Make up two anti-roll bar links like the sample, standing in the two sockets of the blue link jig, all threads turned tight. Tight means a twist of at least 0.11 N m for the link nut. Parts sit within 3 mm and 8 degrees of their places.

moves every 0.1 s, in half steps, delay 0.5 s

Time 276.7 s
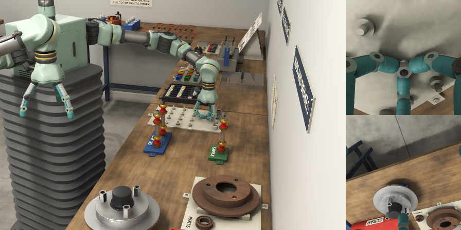C524 R410621535500600500588500547142t500418647i571541647m429541647e345585519 L543691681500600500548500588015t500516633i513493633m487493633e493614728

L494448498500492500500
L487434489500482500500e504462502
L466418468500472500500
L443408445500464500500
L422406426500458500500
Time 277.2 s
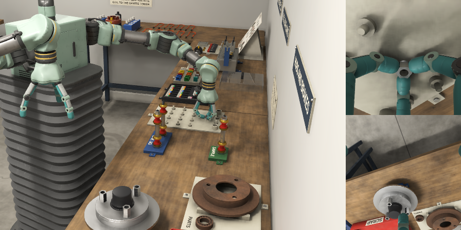C524 R410620535500600500588500547142t500418647i571541647m429541647e345585519 L543690681500600500548500588015t500516633i513493633m487493633e493613728

L412410415500454500500
L411414411500452500500
L411416411500452502500
L411416411500454502500
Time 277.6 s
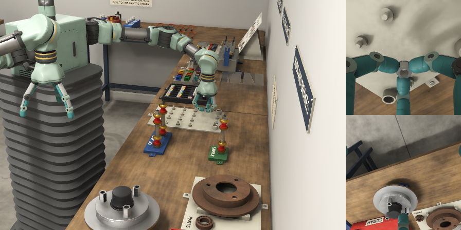C524 R410620535500600500588500547142t500418647i571541647m429541647e345585519 L540679678500600500538500593015t500516633i513493633m487493633e493607729

L409418413500454502500
L407420411500452502500
L407426411500452500500
L409442411500454500500
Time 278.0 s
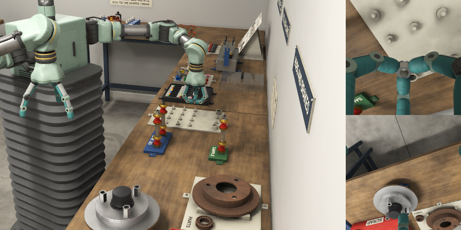C524 R409621535500600500588500547142t500418647i571541647m429541647e345585519 L526663663501600500511500599015t500516633i513493633m487493633e494601728

L414460417498460500500
L432480432498468502500
L450492453498476502500
L471498476e500516464
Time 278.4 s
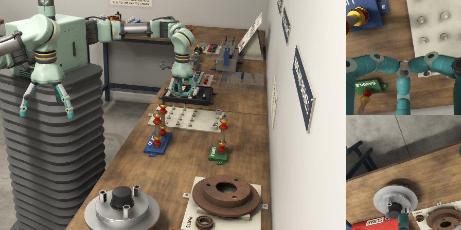C524 R410621535500600500588500547142t500418647i571541647m429541647e345585519 L510649648500600500483500599015t500516633i513493633m487493633e496595718

hold
hold
hold
hold
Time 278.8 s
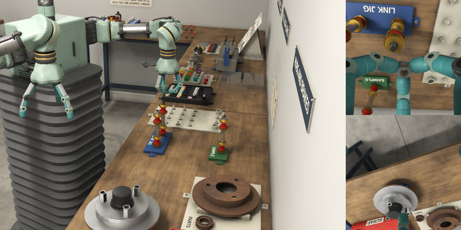C524 R409621535500600500588500547142t500418647i571541647m429541647e345585519 L496643633500600500461500592015t500516633i513493633m487493633e497593705

hold
hold
hold
L502500504
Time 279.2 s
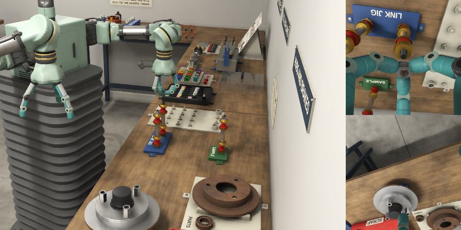C524 R409621535500600500588500547142t500418647i571541647m429541647e345585520 L493643631500600500457500590015t500516633i513493633m487493633e497595701

hold
hold
L498498504
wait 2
Re506500498 L500506502500484500500e501544488
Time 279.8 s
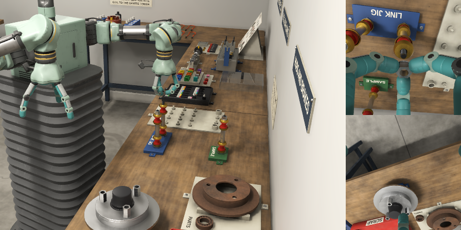C524 R409621535500600500588500547142t500418647i571541647m429541647e345585519 L493643631500600500457500590015t500516633i513493633m487493633e497595701

L500516502500470500500e497580478
L498526502500460500500e495600480
L498528502500462500500e491588477
L498528502500474500500
L498522502
L500518502500498498500
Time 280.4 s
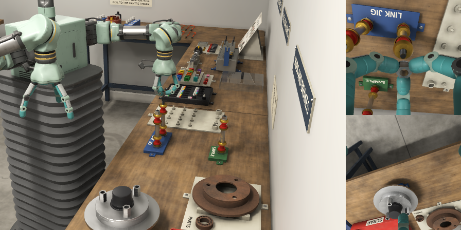C524 R409621535500600500588500547142t500418647i571541647m429541647e345585519 L493643631500600500457500590015t500516633i513493633m487493633e497596701

L498520504
hold
L500506504500504500500
L500498502500524500500
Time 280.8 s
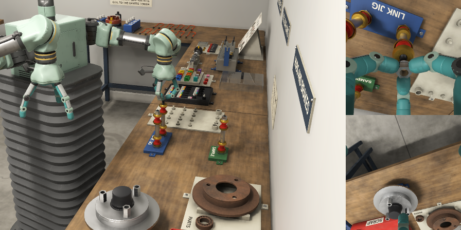C524 R409621535500600500588500547142t500418647i571541647m429541647e345585519 L494649631500600500437500578015t500516633i513493633m487493633e496612698

L500500502500552500500
L498500502500590500500
L498500502500618500500
L496500502500636500500
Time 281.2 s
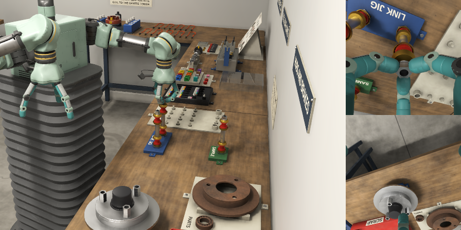C524 R409621535500600500588500547142t500418647i571541647m429541647e345585519 L493652631500600500436500577015t500516633i513493633m487493633e496615698

L496500504500642500500
L496500504500644500500e504468508
L498500504500644500500
L498500504500644500500
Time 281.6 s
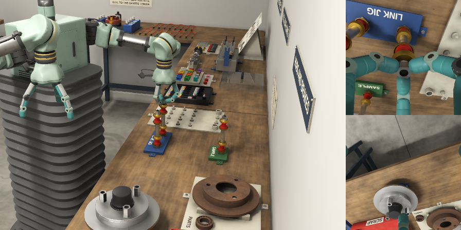C524 R409621535500600500588500547142t500418647i571541647m429541647e345585519 L494652631500600500458500591015t500516633i513493633m487493633e496613699

L498500504500644500500
L498500506500644500500
L498500506500644500500
L500500506500644500500
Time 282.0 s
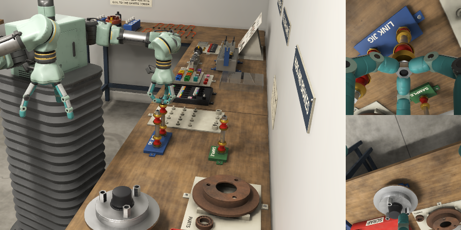C524 R409621535500600500588500547142t500418647i571541647m429541647e345585519 L493652631501600500539499592015t500516633i513493633m487493633e497606700

L500500506502644500500
L500500506502644500500
L500500504500642500500e498474496
L500500504500644500500
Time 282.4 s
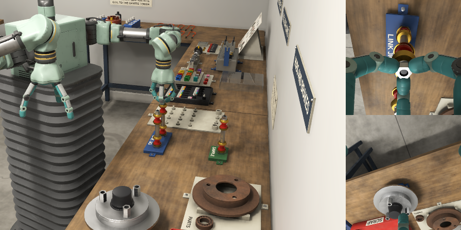C524 R409621535500600500588500547142t500418647i571541647m429541647e345585519 L493652631500600500596500529015t500516633i513493633m487493633e497600701

L500500504500644500500
L502500504500644500500
L502500504500644500500
L502500502500644500500
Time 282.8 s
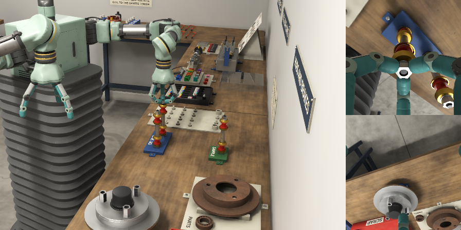C524 R409621535500600500588500547142t500418647i571541647m429541647e345585519 L493652632500600500590500456015t500516633i513493633m487493633e497593702

L502500502500644500500
L500500502500644500500
L500500502500644500500
L500500502500644500500
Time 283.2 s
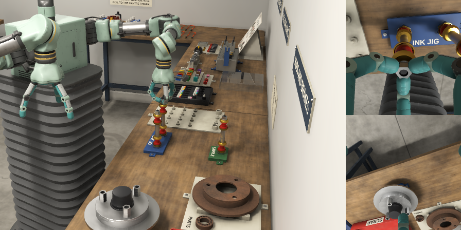C524 R409621535500600500588500547142t500418647i571541647m429541647e345585519 L493653632500600500514500401015t500516633i513493633m487493633e497588702

L500500500500644500500
L500498500500644500500
L500500500500644500500
L498500502500644500500
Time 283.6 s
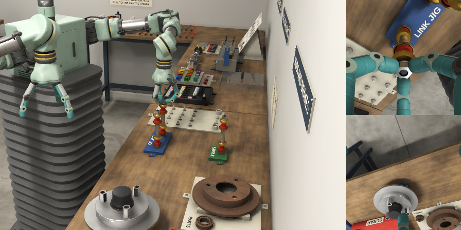C524 R409621535500600500588500547142t500418647i571541647m429541647e345585519 L494653632500600500433500425015t500516633i513493633m487493633e496584702

L498500502500636500500
L498498502500596500500
hold
L500498502500514500500
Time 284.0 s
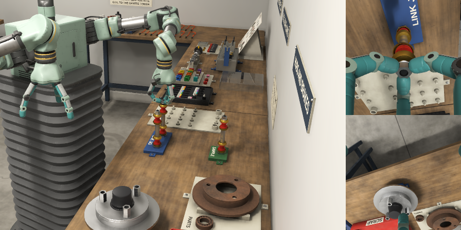C524 R409621535500600500588500547142t500418647i571541647m429541647e345585519 L494653632500600500400500492015t500516633i513493633m487493633e495580701

hold
hold
L498500504500494500500t500493496i490506493m510505493
L498500504500488500500t500498499i496502498m504502498
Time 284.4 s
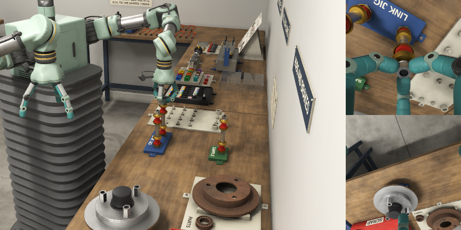C524 R409621535500600500588500547142t500418647i571541647m429541647e345585519 L494653631500600500432500573015t500516633i513493633m487493633e494577700

L498500504500476500500t500501500i501500500m499500500
L498500504498462500500t500502500i502499500m498499500
L498500504498438500500t500504500i503498500m496498500
L498498504500416500500i503498500
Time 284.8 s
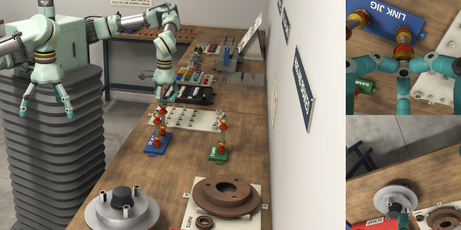C524 R409621535500600500588500547142t500418647i571541647m429541647e345585519 L494653631500600500437500577015t500516633i513493633m487493633e494577700

L500496504500390500500t500501500e506524500
L500496504500370500500i501499500m498499500
L498498504500358500500
L498500504500354500500
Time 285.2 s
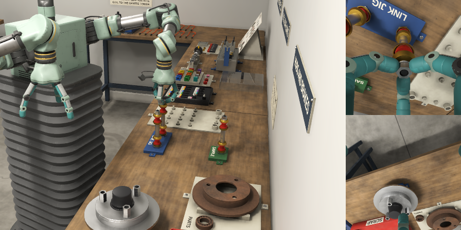C524 R409621535500600500588500547142t500418647i571541647m429541647e345585519 L494653631500600501430500572015t500517633i514493633m487493633e495577700

L498498504500354500500
L498498504500354500500
L498496504500354500500m501500500
L498498504500354500500
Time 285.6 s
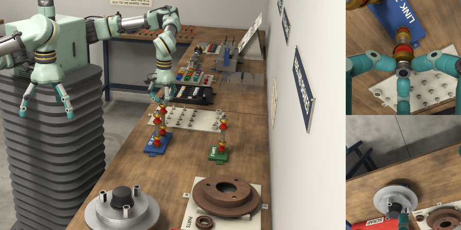C524 R409620535500600500588500547142t500418647i571541647m429541647e345585519 L494653631500600500401500517023t500520633i517491633m484491633e495580701

L498498504500354498500
L498498504500354498500
L498498502500354500500
L498498502498354500500
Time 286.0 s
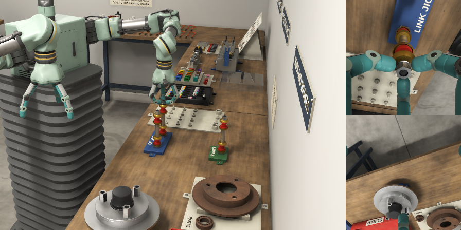C524 R409621535500600500588500547142t500418647i571541647m429541647e345585519 L493653632500600500418500443023t500519633i517491633m483490633e496584701

L500498502500354500500
L498498502500354500500
L498498502500354500500
L498498502500354500500e502542496
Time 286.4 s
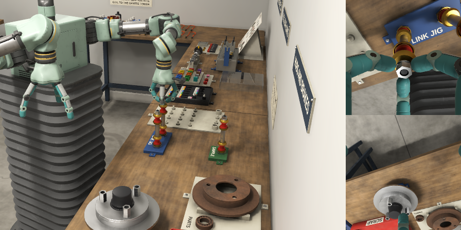C524 R409621535500600500588500547142t500418647i571541647m429541647e345585519 L493653632500600501502501400023t500519633i517491633m484490633e497588702

L498498502500354500500
L500498502500354500500
L500498502500354500500
L500498502500354500500
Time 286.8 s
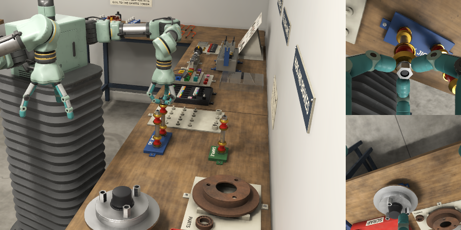C524 R409621535500600500588500547142t500418647i571541647m429541647e345585519 L493653632500600500578500438023t500519633i517491633m484490633e497593702

L500498502500354500500
L498498504500362500500
L500498504500404500500
L498498504500450500500
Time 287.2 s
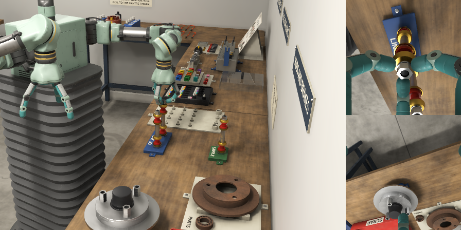C524 R409621535500600500588500547142t500418647i571541647m429541647e345585519 L493653631500600500598500521023t500519633i517491633m484490633e497600702

hold
hold
hold
hold
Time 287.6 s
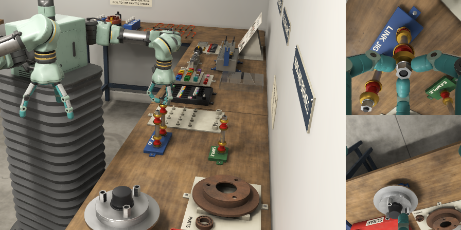C524 R409621535500600500588500547142t500418647i571541647m429541647e345585519 L493653631500600500547500588023t500519633i517491633m484490633e497606701

L500498502
L500498502500506500500t500495500i495503500m505503500
L500498502500514500500
L498496502500524500500t500495500i495503500
L498498504500530500500t500500499i499500499m501501499
L498498504500544500500t500498498i496502497m504502497
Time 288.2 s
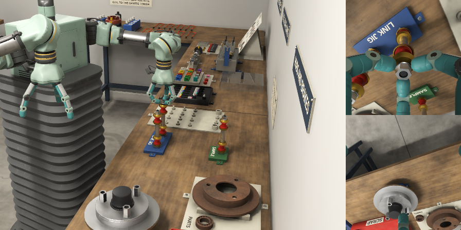C524 R409621535500600500588500547142t500418647i571541647m429541647e345585519 L493653631500600500526500596023t500519633i517491633m484490633e497607700

L498498504500566500500t500496496i493504494m507504494
L500498504498592500500t500494496i491506493m509504494
L500498504498616500500
L500498504500630500500
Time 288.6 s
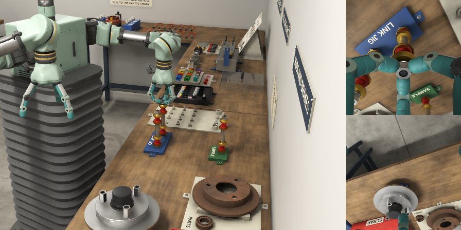C524 R409621535500600500588500547142t500418647i571541647m429541647e345585519 L493653631500600500533500594015t500515633i513493634m487492634e497607700

L498498504500636500500
L498498504500638500500i492506494e500472500
L498498504500638500500
L500498504500640500500
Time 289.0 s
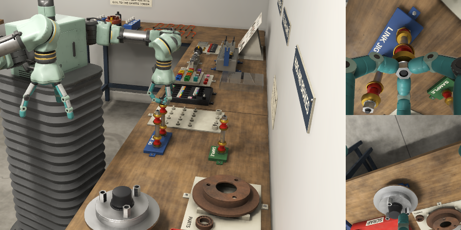C524 R409621535500600500588500547142t500418647i571541647m429541647e345585519 L493653631500600501564500577015t500516632i513492633m487493633e497604701

L500498504500640500500
L500498504500640500500
L500498504500640500500
L500498504498640500500
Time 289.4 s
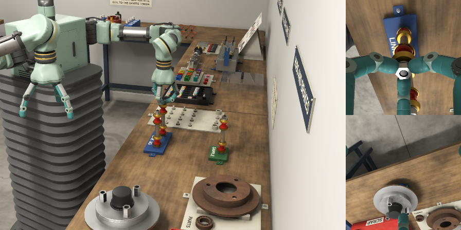C524 R409621535500600500588500547142t500418647i571541647m429541647e345585519 L493653631500600500600500508015t500516632i513492633m487493633e497598702

L500498502498640500500
L500498502500638500500
L500498502500638500500
L500496502500638500500
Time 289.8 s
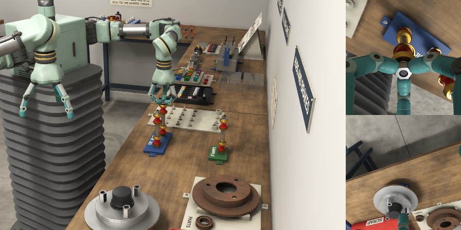C524 R409621535500600500588500547142t500418647i571541647m429541647e345585519 L493653632500600501572500431015t500516632i513492633m487493633e497593702

L500498504500640500500i492507493m510503494
L500498504500640500500
L500498502500640500500
L498498502500640500500
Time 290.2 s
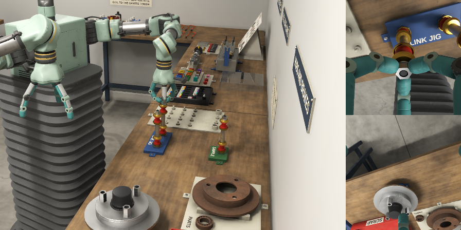C524 R409621535500600500588500547142t500418647i571541647m429541647e345585519 L493653632500600500507500400015t500516632i513492633m487493633e497588702

L498498502500640500500
L498498502500640500500
L498498502500638500500
L498498502500638500500
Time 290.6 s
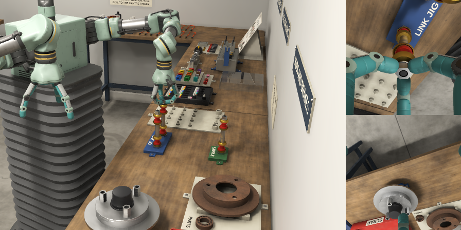C524 R409621535500600500588500547142t500418647i571541647m429541647e345585519 L494653632500600500424501435015t500516632i513492633m487493633e496583701

L498498502500640500500
L498498502500614500500
L500496502500570500500
hold
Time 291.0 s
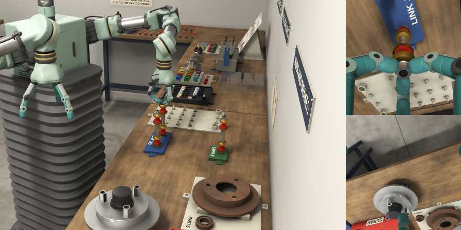C524 R409621535500600500588500547142t500418647i571541647m429541647e345585519 L494653631500600500401500514015t500516632i513493633m487492633e495579700

L500496504
hold
hold
hold
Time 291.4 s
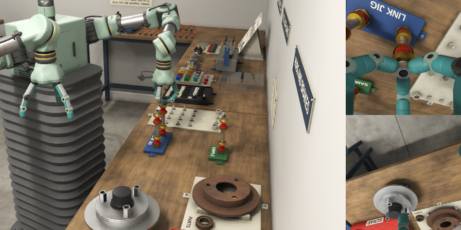C524 R409621535500600500588500547142t500418647i571541647m429541647e345585519 L493653631500600500442500581015t500516632i514493633m487492633e494576700

hold
L498494504
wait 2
L498494502500496500500t500496497i494505495m506502496
L498494502500490500500t500499499i498501499m502501499
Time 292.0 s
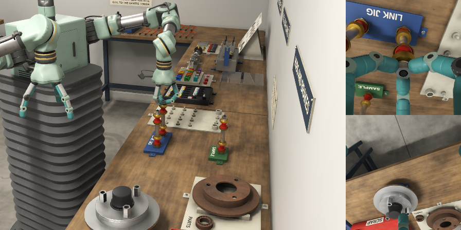C524 R409621535500600500588500547142t500418647i571541647m429541647e345585519 L494653631500600500452500588015t500516632i514493633m487492633e494576700

L498494502500478500500t500501500i501500500m499500500
L498496502500464500500t500503500i502499500m498499500
L500498504500440500500t500504500i503498500m496498500
L500500504498416500500e506524502
L500498504498388500500t500501500m498499500
L498498504498370500500
L498498504500358500500
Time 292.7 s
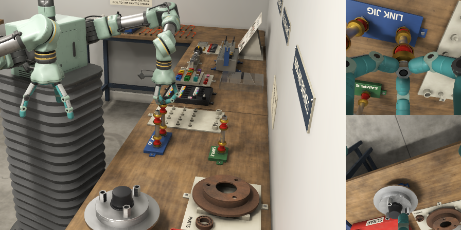C524 R409621535500600500588500547142t500418647i571541647m429541647e345585519 L493653631500600500449500586015t500516632i514493633m487492633e494576700

L498498504500354500500
L498498504500354500500
L500498504498354500500
L498498504500354500500i500499499
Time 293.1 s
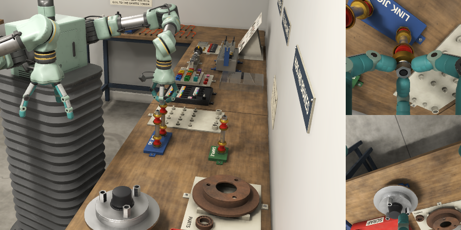C524 R409621535500600500588500547142t500418647i571541647m429541647e345585519 L493653631500600500415500553022t500520632i516491633m484490633e495579700

L498498504500354500500
L498498504500354500500
L498498504498354500500
L498498504498354500500
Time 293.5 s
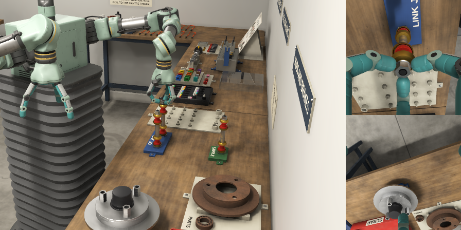C524 R409621535500600500588500547142t500418647i571541647m429541647e345585519 L493653631500600500404500470022t500519632i517491633m484490633e496582701

L498498504500354500500
L498498502500354500500
L498498500500354500500
L498498500500354500500
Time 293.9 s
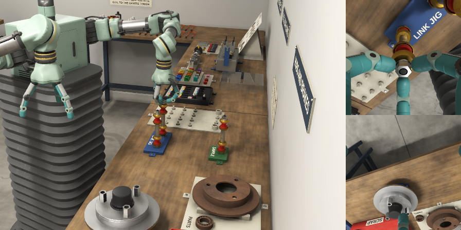C524 R409621535500600500588500547142t500418647i571541647m429541647e345585519 L493653632500600501452501412023t500519632i517490632m484490633e496586701

L500498502500354500500
L500498502500354500500
L498498502500354500500e502540494
L498498504500354500500
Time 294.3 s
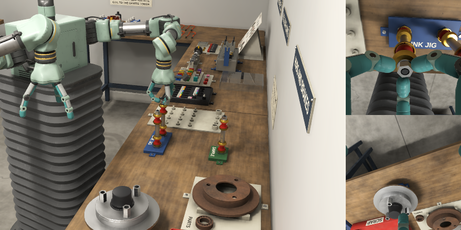C524 R409621535500600500588500547142t500418647i571541647m429541647e345585519 L493653632500600500547500412023t500519633i517490632m484490633e497590702

L498498502500354500500
L500498502500354500500
L500498502500362500500
L500498504500402500500
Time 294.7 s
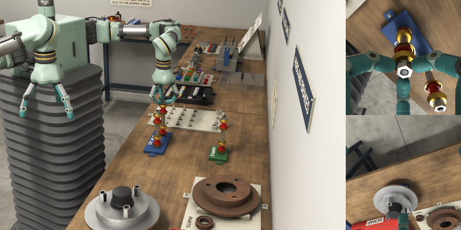C524 R409621535500600500588500547142t500418647i571541647m429541647e345585519 L493653631500600500598500480023t500519633i517490632m484490633e497595702

hold
hold
hold
hold
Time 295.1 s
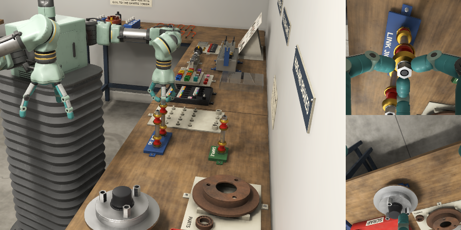C524 R409621535500600500588500547142t500418647i571541647m429541647e345586519 L493653631500600500578500563023t500519633i517490632m484490633e497602701

hold
hold
L500500502
hold
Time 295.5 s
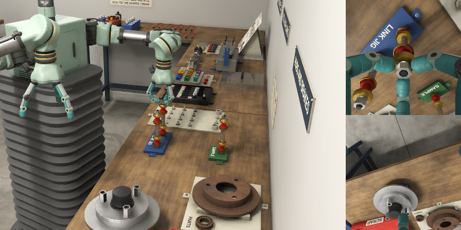C524 R409621535500600500588500547142t500418647i571541647m429541647e345586519 L493653631500600500544500590023t500519633i517490632m484490633e497605701

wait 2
L498498502500504500500t500496500i497502500m504503500
L498496502500510500500t500495500i496503500m505503500
L498496502500520500500t500495500
L500496504500532500500t500496500i496503500m505503499
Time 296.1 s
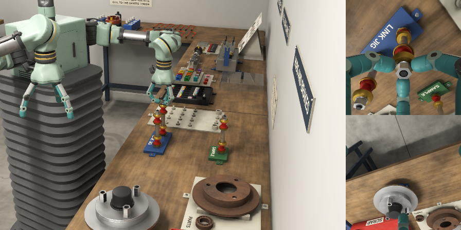C524 R409621535500600500588500547142t500418647i571541647m429541647e345586519 L493653631500600500545500589023t500519633i517490632m484490633e497605701

L500498504498556500500t500500499i499500499m502501498
L500498504498580500500t500498498i496502497m505503496
L498498504500608500500t500496496i493504495m508504494
L498498504500626500500t500494496i492505495m509505494
L498498504500638500500m509504494
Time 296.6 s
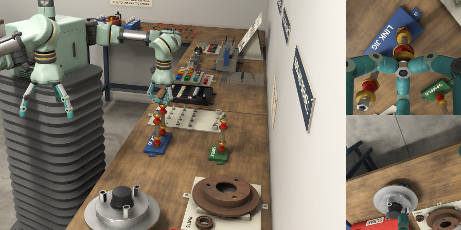C524 R409621535500600500588500547142t500418647i571541647m429541647e345586519 L493653631500600501549500587015t500516633i514492633m487492634e497605700

L498498504498640500500
L498498504500642500500
L500498504500642500500e500478500
L500498504500642500500
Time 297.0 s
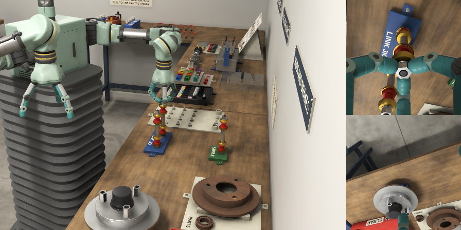C524 R409621535500600500588500547142t500418647i571541647m429541647e345586519 L493653631500600500586500551015t500516633i513492632m487493633e497602701

L500498502498642500500
L500498502498642500500
L498498504500642500500i493506494
L500498504500642500500
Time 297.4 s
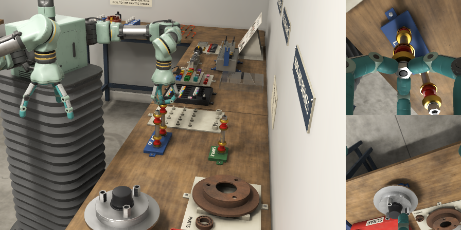C524 R409621535500600500588500547142t500418647i571541647m429541647e345586519 L493653631500600500598500480015t500516633i513492633m487493633e497595702

L500498504500642500500
L500498502500642500500
L500498502500642500500
L500498502500642500500
